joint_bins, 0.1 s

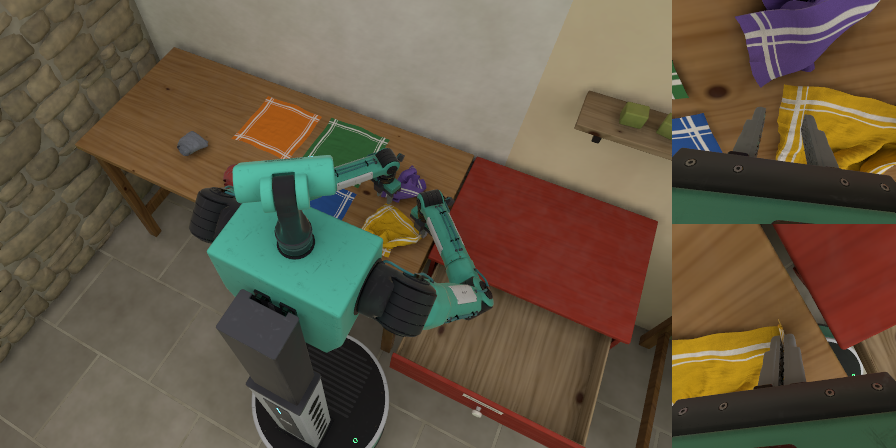R joints 35 21 -54 77 40 -85 63, 585 -147 831, 0 0 -100, -38 -93 0, 2. L joints 42 4 -50 60 34 -88 19, 647 38 865, 0 -1 -100, -34 -94 1, 40. Torso joints 831. Base. Camera -332 -339 2385, 44 27 -85, 47 -88 -4

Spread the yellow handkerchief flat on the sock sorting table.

129 128 128 128 129 128 125 0 128 127 128 127 128 129 128 94 128 128 128 128
